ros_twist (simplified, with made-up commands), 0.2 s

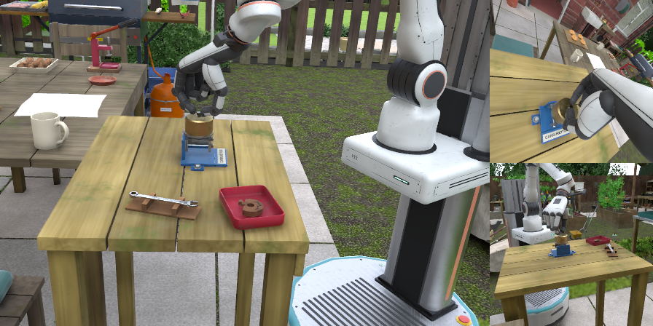R 601 -177 109, -1 0 -100, 39 -92 -1, 3, tips 24 49 155, 26 85 157, 9 61 105, -14 57 94, -30 55 84. Base. Camera 1138 784 477, -53 -75 -40, -83 55 6

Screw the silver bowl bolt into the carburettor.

twist: {linear: {x: 0.002, y: -0.002, z: -0.002}, angular: {x: -0.02, y: 0.03, z: 1.43}}
gripper: {position: 0.003}
thumb: {thumb_x: 0.000, thumb_y: 0.000, thumb_z: 0.000}
index: {index_x: 0.000, index_y: 0.000, index_z: 0.000}
middle: {middle_x: 0.000, middle_y: 0.000, middle_z: 0.000}
ring: {ring_x: 0.000, ring_y: 0.000, ring_z: 0.000}
little: {little_x: 0.000, little_y: 0.000, little_z: 0.000}
cmd_vel: {linear: {x: 0.000, y: 0.000}, angular: {z: 0.00}}
